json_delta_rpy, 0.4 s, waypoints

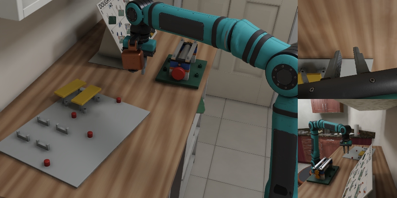R 699 -159 110, 0 0 -100, -97 -25 0, 26. Camera 91 934 807, 38 -74 -55, -87 -49 6

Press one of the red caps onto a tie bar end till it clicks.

{"arm": {"position": {"x": 24.5, "y": 83.2, "z": -53.0}, "rotation": {"roll": -0.1, "pitch": -0.4, "yaw": 0.5}}}
